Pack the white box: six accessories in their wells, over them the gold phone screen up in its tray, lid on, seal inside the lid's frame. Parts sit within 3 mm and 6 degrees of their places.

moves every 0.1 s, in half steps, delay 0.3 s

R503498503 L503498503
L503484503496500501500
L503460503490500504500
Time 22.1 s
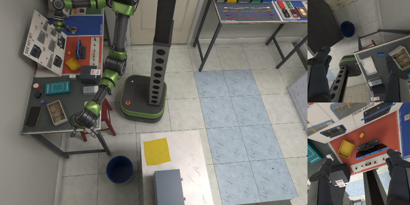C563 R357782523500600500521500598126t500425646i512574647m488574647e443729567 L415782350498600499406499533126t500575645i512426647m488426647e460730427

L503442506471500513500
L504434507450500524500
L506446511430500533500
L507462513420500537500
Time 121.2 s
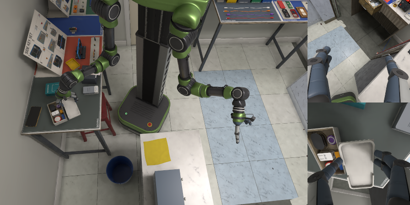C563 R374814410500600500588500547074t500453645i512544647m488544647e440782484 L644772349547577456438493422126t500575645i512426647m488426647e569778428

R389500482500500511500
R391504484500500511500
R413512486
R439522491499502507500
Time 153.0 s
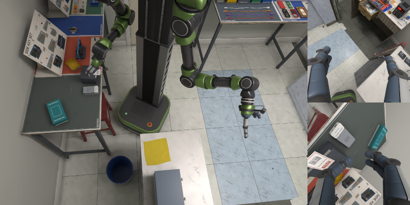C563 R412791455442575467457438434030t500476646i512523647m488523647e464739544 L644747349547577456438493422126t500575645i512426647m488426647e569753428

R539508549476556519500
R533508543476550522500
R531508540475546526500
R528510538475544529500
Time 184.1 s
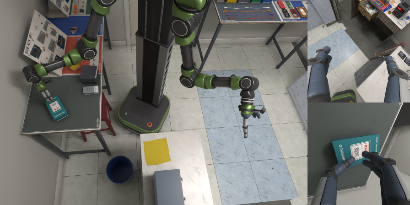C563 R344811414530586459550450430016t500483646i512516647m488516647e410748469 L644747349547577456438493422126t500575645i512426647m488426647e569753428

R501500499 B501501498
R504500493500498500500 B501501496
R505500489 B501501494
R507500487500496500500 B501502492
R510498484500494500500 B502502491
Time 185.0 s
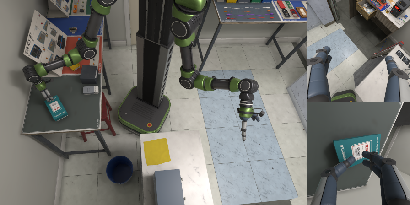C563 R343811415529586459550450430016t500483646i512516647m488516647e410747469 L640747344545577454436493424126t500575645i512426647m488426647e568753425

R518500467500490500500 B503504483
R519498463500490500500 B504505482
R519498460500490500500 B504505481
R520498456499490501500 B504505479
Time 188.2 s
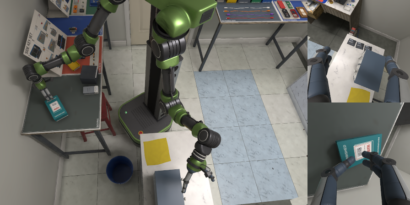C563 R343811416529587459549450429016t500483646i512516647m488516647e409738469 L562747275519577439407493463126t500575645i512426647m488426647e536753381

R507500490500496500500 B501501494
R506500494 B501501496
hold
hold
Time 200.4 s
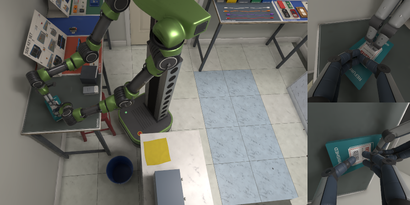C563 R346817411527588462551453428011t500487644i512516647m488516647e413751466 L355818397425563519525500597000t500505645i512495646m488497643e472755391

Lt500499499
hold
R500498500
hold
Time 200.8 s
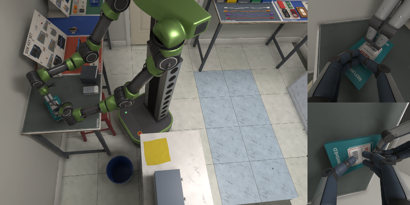C563 R346817411527588462551453428015t500483645i512516647m488516647e413751466 L355818397425563519525500597000t500505645i512495646m488497644e472755391

R496496504504500504500
R495496509511500508500
R493496510520500514500
R496498510526500519500
R497502506529500522500
R500506503529500522500
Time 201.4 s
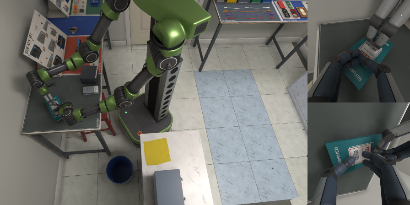C563 R346816411526589463552455427016t500483645i512516647m488516647e413751466 L355818397425563519525500597000t500505644i512496646m488497644e472755391

R501508499522500515500
R503510497
R503512497
R503512497
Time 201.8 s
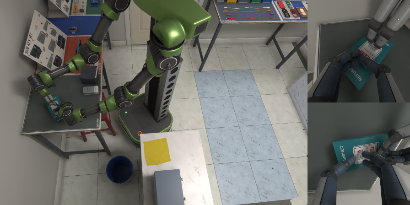C563 R345817412516596476556471422016t500483645i512516647m488516647e415751463 L355818397425563519525500597000t500505644i512496646m488497644e472755391

R504510496
R508510491t500499501
R510510490
R512510487
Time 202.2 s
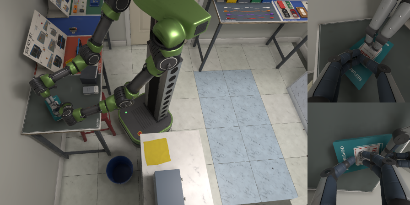C563 R345818412513597482556478421015t500484645i512516647m488516647e415751461 L355818397425563519525500597000t500505644i512496646m488497644e472755391

R512510487
R512510487
R513510490t500498502
hold
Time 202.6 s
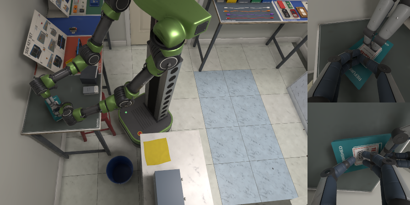C563 R345818411512598482557478420015t500484645i512516647m488516647e415751461 L355818397425563519525501597000t500505644i512496646m488496644e472755391

R508512494
Rt500501501
hold
Rt500502500
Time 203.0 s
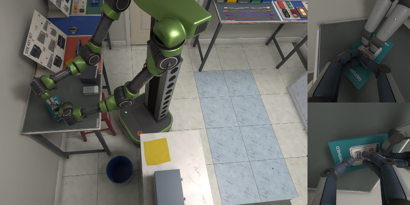C563 R346818410512598482556479420018t500481646i512516647m488516647e416750460 L355818397425563519525501597000t500505644i512496646m488496644e471755391

Rt500503500
hold
Rt500503500
R507516496500500500500t500504500 Lm500499502
R506518497504500501500
R507520496507500504500
R508520494507498504500t500504499
R510520493 Lt500498500
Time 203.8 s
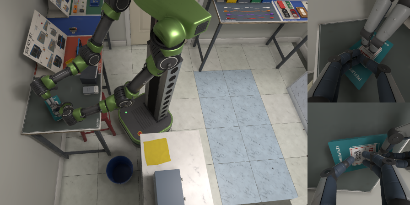C563 R346818410511598483556480420017t500482646i512516647m488516647e416750460 L355818397425563519525501597000t500505644i512496646m488496644e471755391

R511520491
R511518491
R513518490499500499500
Rt500504500
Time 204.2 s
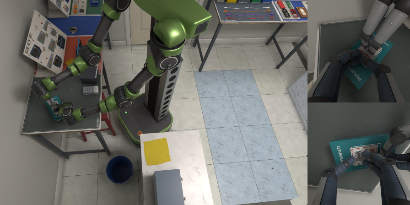C563 R346818410508599487557485419016t500483645i512516647m488516647e416750459 L355818397425563519525501597000t500505644i512496646m488496644e471755391

hold
Rt500506500
hold
hold
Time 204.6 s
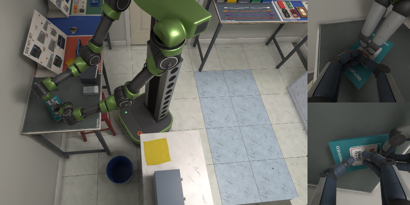C563 R346818410507599489557487419018t500481646i512516647m488516647e416750458 L355818397425563519525501597000t500505645i512495646m488496644e471755391

R508516494t500507499
R508514494t500508499
R508510494494498494500
R507506496493498493500t500509498
R507504496491500492500
R506504497t500510497
Rt500511497
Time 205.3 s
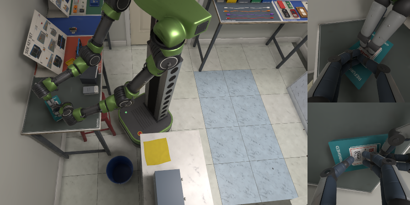C563 R347818409507599489557487419018t500480647i512516647m488516647e417750458 L355818397425563519525501597000t500505645i512495646m488496644e471755391

R507504496
Rt500511497
Rt500512496
R507504496497498497500
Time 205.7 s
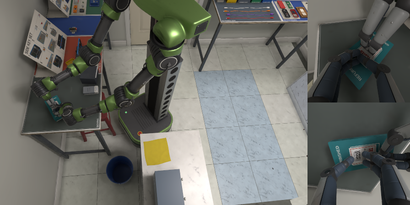C563 R346818409509599486557483419018t500480647i512516647m488516647e416750459 L355818397425563519525501597000t500505645i512495646m488497644e472755391

Rt500513496
Rt500513495
R508504494497500497500t500513495
Rt500513495
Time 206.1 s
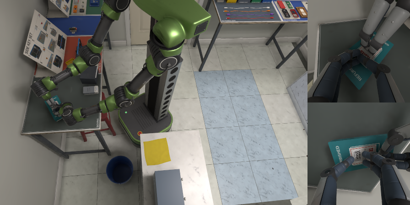C563 R346818410510598486557483420018t500481646i512516647m488516647e416750459 L355818397425563519525501597000t500505645i512495646m488497644e472755391

Rt500513495
R508500494496500496500t500514495 L504516504t500499499
R508498494
R508496494493500496500 L503518506
R508494494493500496500
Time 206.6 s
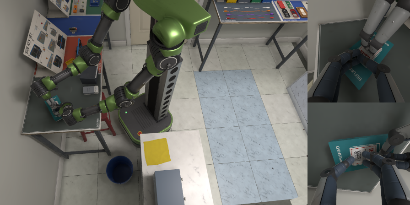C563 R346818410510598485557482420017t500481646i512516647m488516647e416750459 L355818397425564519525501597000t500505645i512495646m488497644e472755391

R508492494491500495500t500515494
R506492497494500494500t500507497
R500496500496500496500t500493503
R499498501t500489504
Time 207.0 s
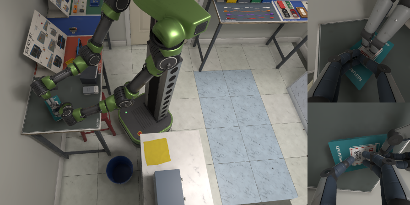C563 R347818410511598483557480420013t500485645i512516647m488516647e416751460 L355818397425563519525501597000t500505644i512496646m488498643e472755391

Lm500497502
hold
Rt500498501
hold
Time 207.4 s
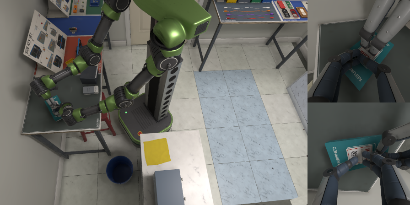C563 R347817409514597481556476421012t500486644i512516647m488516647e416751460 L355818397425563519525500597000t500505644i512496646m488498643e471755391

hold
R499496504501500501500
R496490507503500503500
R495486509506500503500
R496486507507500504500 Lm500497503
R497488506507500504500
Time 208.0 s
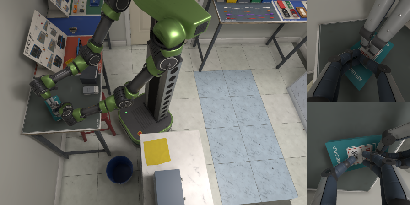C563 R347817409514597480556476421016t500483646i512516647m488516647e416751461 L355818397425563519525500597000t500505644i512496646m488497643e471755391

hold
hold
R500500500
R500500500
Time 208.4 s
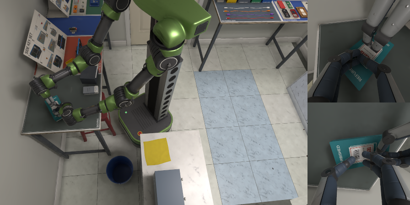C563 R347814410511598484557480420016t500483646i512516647m488516647e416751460 L355818397425563519525500597000t500505644i512496646m488497643e471755391

hold
Lt500499500
hold
Rt500480500i500480491m500480491
Ri500479490m500479490 Lt500499499
Ri500479490m500479490
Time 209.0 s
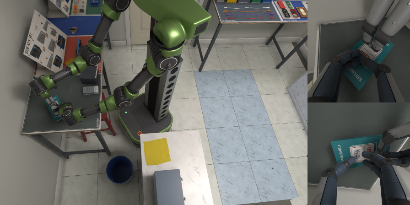C563 R347814410511598485557481420016t500483646i512516647m488516647e416751460 L355818397425563519525500597000t500505645i512496646m488497643e471755391

Ri500481487m500481487
Ri500485488m500485488
Ri500489490m500489490
Ri500494491m500494491
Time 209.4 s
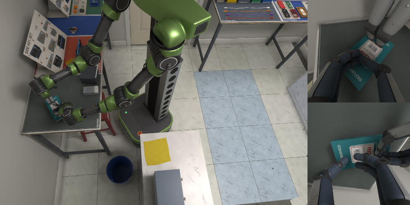C563 R346814410511598485557481420014t500464646i512495637m488495637e416751460 L355818397425563519525500597000t500505644i512496646m488497643e471755391

Ri500497492m500497492
Ri500498493m500498493
Ri500498493m500498493
Ri500498493m500498493
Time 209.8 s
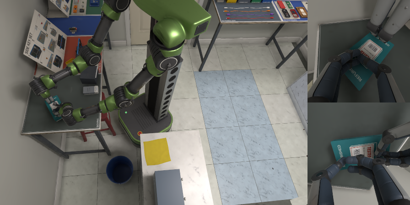C563 R346814410511598485557481420001t500463646i512482623m488482623e416751460 L355818397425563519525500597000t500505644i512496646m488497643e471755391

Ri500499493m500499493
Ri500499493m500499493
Ri500500493m500500493
Ri500500494m500500494
R501504499503500503500
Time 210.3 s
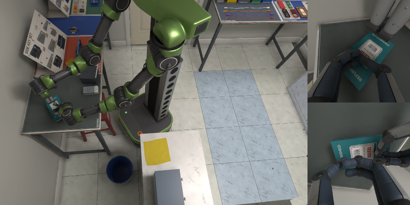C563 R347814410511598485557481420000t500463646i512479613m488479613e416751460 L355818397425563519525500597000t500505644i512496646m488497643e471755391

R507510493509500508500
R510516487514500511500
R512518484516500512500
R511518486514500511500
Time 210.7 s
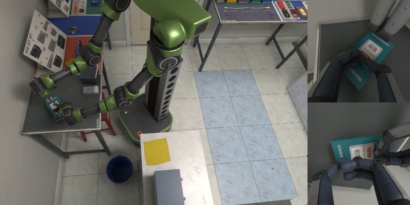C563 R347814410510598485557482420000t500463646i512479607m488479607e417751460 L355818397425563519525500597000t500505644i512496646m488497643e471755391

R510516487510500507500
R508514491
R507512493
R507510493501500501500
